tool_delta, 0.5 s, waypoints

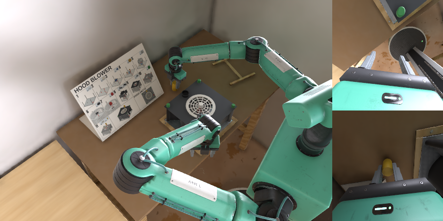R 47 1238 1052, 0 100 -1, 71 -1 -71, 29. L 149 1130 583, 0 100 0, 100 0 -3, 70. Base. Camera 1277, 0 81 58, 100 0 0

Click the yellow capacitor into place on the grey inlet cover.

R490521387500500500491 L500500500 B500500500
